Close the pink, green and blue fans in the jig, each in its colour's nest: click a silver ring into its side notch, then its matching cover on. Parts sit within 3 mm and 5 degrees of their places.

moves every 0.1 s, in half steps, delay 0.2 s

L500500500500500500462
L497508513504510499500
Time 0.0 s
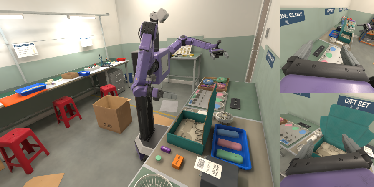C525 R542591426596521483491466406094e512501457 L664568538485524404402505517094e614536649

L494520534509524498500
L492536559516542497500
L490550581522556495500
L490558597526568491500
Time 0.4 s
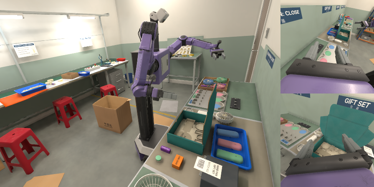C525 R542591426596521483491466406094e512501457 L663571543474528407404505528056e615536647

L491562604527572488500
L492562603526574484500
L493564597523574481500
L496562589522576479500
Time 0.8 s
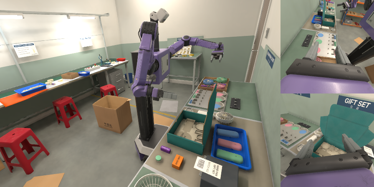C525 R542591426596521483491466406094e512501457 L662581560443543430423504564056e622537638

L501560580520576478500
L507560567516576476500
L511560556512576474500
L514566545509576474500
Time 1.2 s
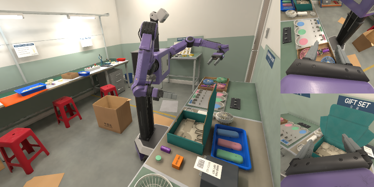C525 R542591426596521483491466406094e512501457 L662592575427558465459503591056e628540626

L522574536508576472500
L532586520504576473500e521544444
L543596501501576473500
L549600477498574476500
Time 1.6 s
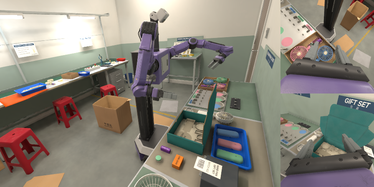C525 R542591426596521483491466406094e512501457 L666604582429571501503502600056e631544615

L552598456495572475500
L548586445493564480500
L539570444494552484500
L528546458495534488500
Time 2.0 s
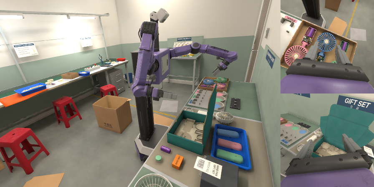C525 R542591426596522483491466406094e512501457 L674621576446580526545501590056e633555601

L516524476
hold
L500502497499502498500
hold
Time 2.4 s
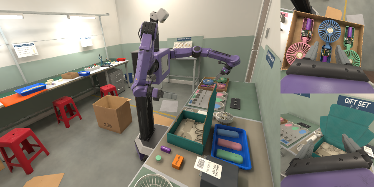C525 R542591426596521483491466406094e512501457 L678627571454583532557500582056e633560594

hold
L500504500
L501518507500498500500
L499536514500496500500
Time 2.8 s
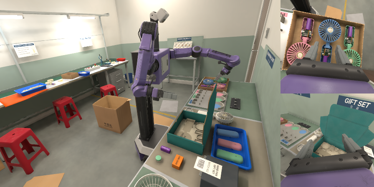C525 R542591426596521483491466406094e512501457 L678627570454583532558500582056e633560594

L497544513
L498540507
L500532503
L500524500
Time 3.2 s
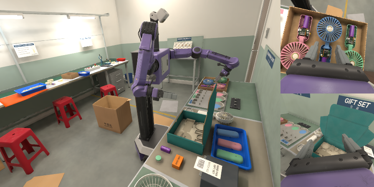C525 R542591426596521483491466406094e512501457 L677633572454583532556500583056e633563594

L500520500
L500518500
L500516500
L500518500
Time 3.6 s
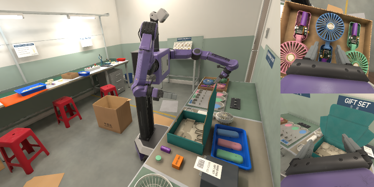C525 R542591426596521483491466406094e512501457 L677637572454583532556500583056e633566593

L500518500
L500518500
hold
hold
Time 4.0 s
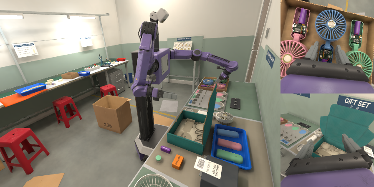C525 R542591426596521483491466406094e512501457 L677640572454583531556500583056e632569592

hold
hold
L500500500500498500460
L500500500500498500460
L500500500500500500460
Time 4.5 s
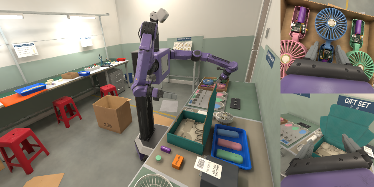C525 R542591426596521483491466406094e512501457 L677641572454583532556500583055e632569591

L500500500500500500490
L500486500500500500490
L500460500500500500490e505474522
L496430495
L487406485
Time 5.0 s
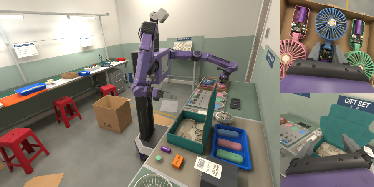C525 R542591426596521483491466406094e512501457 L677640572454583531556500583045e632567593

L478412474500514500500
L473440465500540500500
L468474459501562502500e496466498
L461492447501574502500e498480491
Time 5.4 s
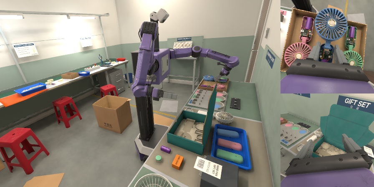C525 R542591426596521483491466406094e512501457 L675626570456583533559500580045e633556597

L456498438501576502500
L452498430500576500500
L453498428500574500500
L453500428501574502500e494496474
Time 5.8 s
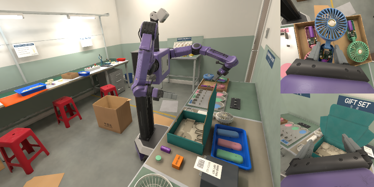C525 R542591426596521483491466406094e512501457 L669624560474583549588500547045e632553595

L454500426501574502500
L454500426501576502500
L454500426500576500500
L453498425498576501500e496510477
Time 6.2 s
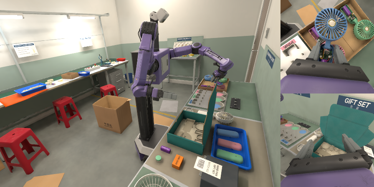C525 R542591426596521483491466406094e512501457 L660624548498583556600500504045e631552590

L453498422498574501500
L452500420500574500500
L453500419500576500500
L451500419500576500500e494522471
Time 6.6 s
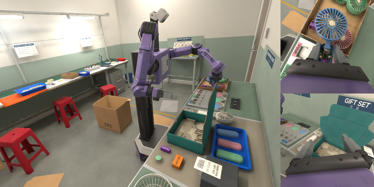C525 R542591426596521483491466406094e512501457 L652624534523583551591500459045e630553585

L451498419500576500500e496530480
L449500417500574500500
L449500417500576500500
L449500417500576500500e495534481
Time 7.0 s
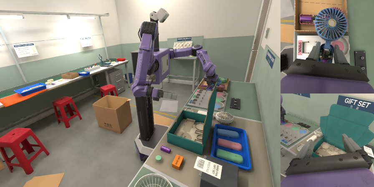C525 R542591426596521483491466406094e512501457 L643624520543583535563500422045e629558581

Re501502502 L448500416500576500500e493536482
L447500414499574498500e494540487
L444500414499576498500e493534485
L442500415500576500500e493538488
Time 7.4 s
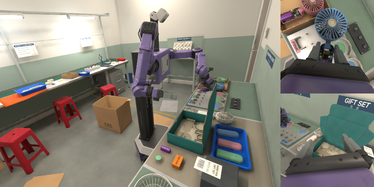C525 R542591426596521483491466406094e512501457 L634624506554583513522501402045e628564577

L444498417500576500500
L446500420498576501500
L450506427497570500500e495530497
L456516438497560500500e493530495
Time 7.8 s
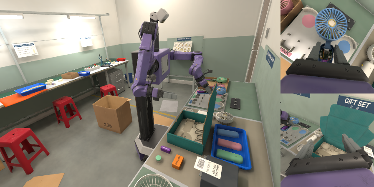C525 R542591426596521483491466406094e512501457 L624624491554583487476501403045e626569575

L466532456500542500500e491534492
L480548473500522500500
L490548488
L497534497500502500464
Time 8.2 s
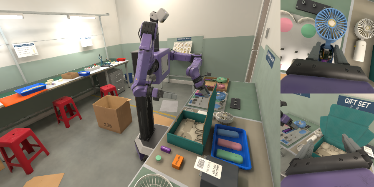C525 R542591426596521483491466406094e512501457 L616627481547583469445500416045e625575573

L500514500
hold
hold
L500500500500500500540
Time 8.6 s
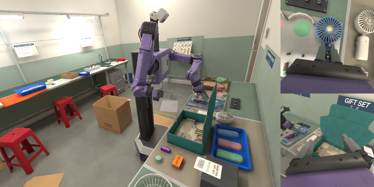C525 R542591426596521483491466406094e512501457 L615633480546583469443500418000e624576573

L500500500500500500540
L500500500500500500540
L500500500500500500516
hold
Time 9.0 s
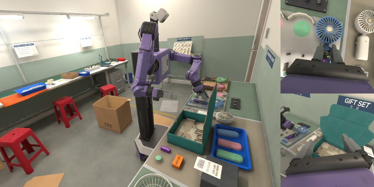C525 R542591426596521483491466406094e512501457 L615633480546583469443500418052e624576573

hold
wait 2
L505476509
L509454521
L529452551499500498500e529476557
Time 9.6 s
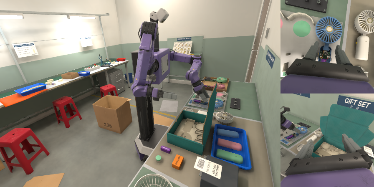C525 R542591426596521483491466406094e512501457 L615632480546583469443500418056e624576573

L547468581e535488585
L560488606499500498500e537496613
L565498615499500498500e530496623
L566502617497498497500e522494633
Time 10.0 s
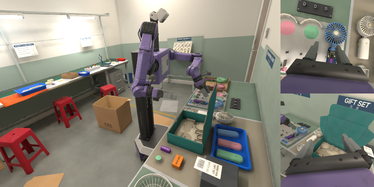C525 R542591426596521483491466406094e512501457 L622625491547582468443500418056e630572586

L566504617e510498630
L565506615500498497500e501496635
L565506618500500497500e488498635
L565504618500500497500e478492636
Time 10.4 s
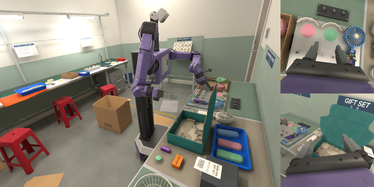C525 R542591426596521483491466406094e512501457 L634626511548581467443500417056e633572609

L565504618e467492632
L565504615499498498500e457488627
L564504614497498497500e446492623
L562504612
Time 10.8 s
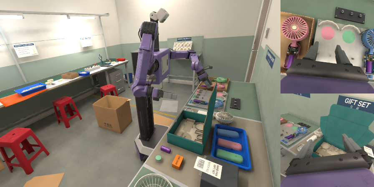C525 R542591426596521483491466406094e512501457 L645627531549580466443500418056e629570632

L560502606
L553502591500500497500
L539502569
L522502542
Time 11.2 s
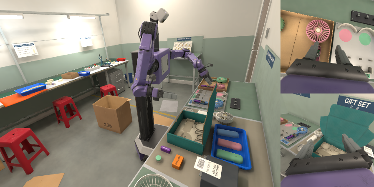C525 R542591426596521483491466406094e512501457 L656627550550579466444500417056e619568651

L510500518
hold
hold
L500500500
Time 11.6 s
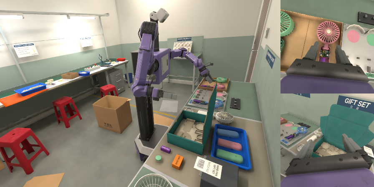C525 R542591426596521483491466406094e512501457 L659627555551579466444500417056e615567655

L500504500
L501522502
L501544502
L501548502
L502540499
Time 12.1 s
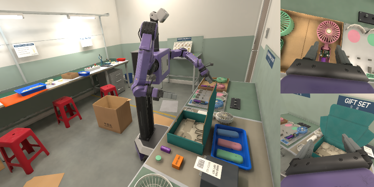C525 R542591426596521483491466406094e512501457 L659630555551579466444500417056e616568654

L500528500
L500524500
L500522500
L500522500
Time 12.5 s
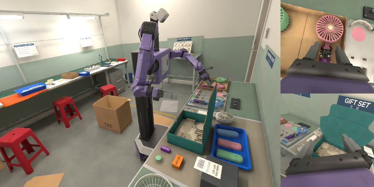C525 R542591426596521483491466406094e512501457 L660637555551579466444500417056e617570653

L500520500
L500520500
hold
hold
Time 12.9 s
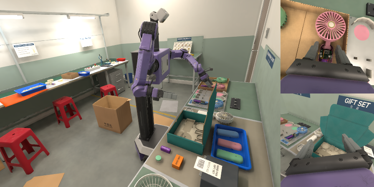C525 R542591426596521483491466406094e512501457 L660640555551579466444500417056e617571652

hold
hold
L500500500497498500460
L500500500497498500460
L500500500500500500460
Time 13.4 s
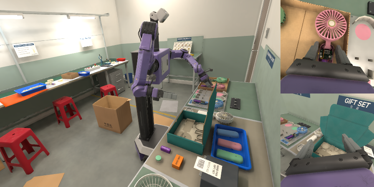C525 R542591426596521483491466406094e512501457 L660641555551579466444500417048e617571652

L500500500500500500490
L500488500500500500490e497502503
L500464500500500500490e492496512
L498434494
L491410486
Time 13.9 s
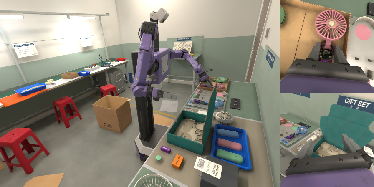C525 R542591426596521483491466406094e512501457 L660640555551579466444500417045e617571653

L481412464
L466438432
L455470405
L447490390e561516402
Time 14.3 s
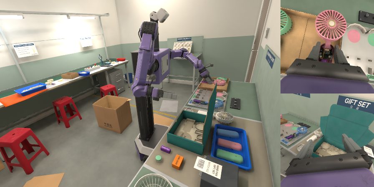C525 R542591426596521483491466406094e512501457 L658626552551579466444500417045e619568651

L447504390
L449518399
L459534422
L474546454
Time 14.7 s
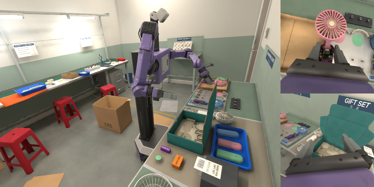C525 R542591426596522482491466406094e512501456 L649625533551579466444500417045e629570633

L489544481
hold
hold
hold
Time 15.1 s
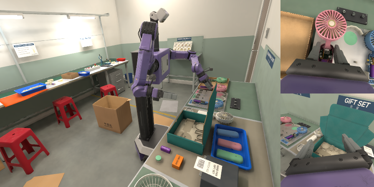C525 R542591426596522483491466406094e512501456 L644632525551579466444500417045e631573625

hold
L502516499e498516494
L502532499
L502536499
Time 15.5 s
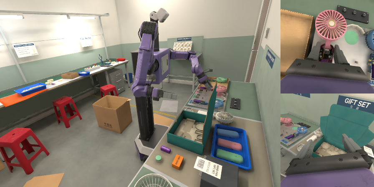C525 R542591426596521483491466406094e512501456 L644633525551579466444500417045e630574625

L500528500
L500522500
L498518501
L498512501
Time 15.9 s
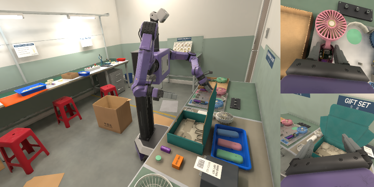C525 R542591426596522483491466406094e512501457 L645638525551579466444500417045e630577625

hold
hold
L500502500501500502511
hold
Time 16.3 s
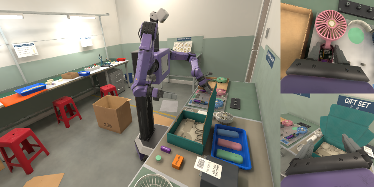C525 R542591426596521483491466406094e512501457 L644640525551579466444500417045e630577624

hold
hold
L500496500
L500472500
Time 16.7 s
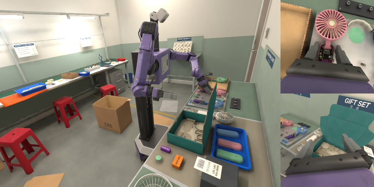C525 R542591426596521483491466406094e512501457 L645640525551579466444500417056e630577624

L500446503e501482510
L511420519
L523416540500498500500
L542438572
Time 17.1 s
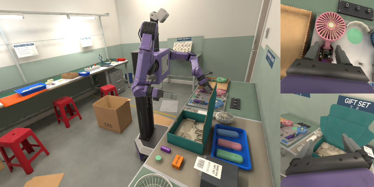C525 R542591426596521483491466406094e512501457 L645635525551579466444500417056e630574626

L554472596500498500500e459478597
L564496614500498500500e443488610
L566504617499498498500e435490606
L566504617499496498500e433484595
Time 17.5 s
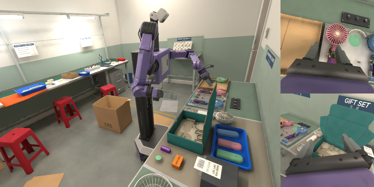C525 R542591426596521483491466406094e512501457 L652625538551579466445500417056e624569642

L565504615e433484582
L566502617e431486573
L566504617500498500500
L567504618499496498500
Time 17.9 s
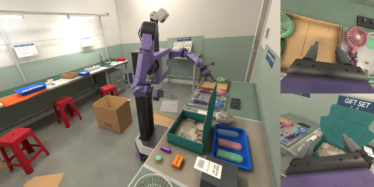C525 R542591426596521483491466406094e512501457 L664626558552578467446500416056e613566657

L566504617
L564504614
L561502608502498499500
L551502593502498499500
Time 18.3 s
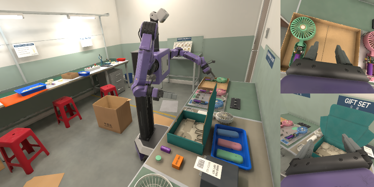C525 R542591426596521483491466406094e512501457 L676627578553578467448499415056e602565666

L539502572
L523502543
hold
hold
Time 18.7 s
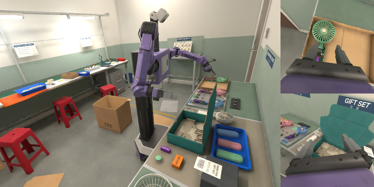C525 R542591426596521483491466406094e512501457 L685627593554578468448500414056e598564669

hold
hold
hold
L505520503500506500500
L511540507500510500500
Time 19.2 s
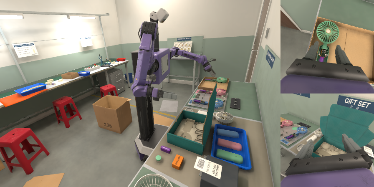C525 R542591426596521483491466406094e512501457 L686627595554578468448500414056e598564669

L511550507500510500500
L507542505
L501532502
L499522498
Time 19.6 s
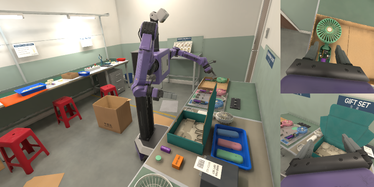C525 R542591426596521483491466406094e512501457 L687634595552578465444500417056e600565668

L499520498
L500522500
L501522502
L500520500
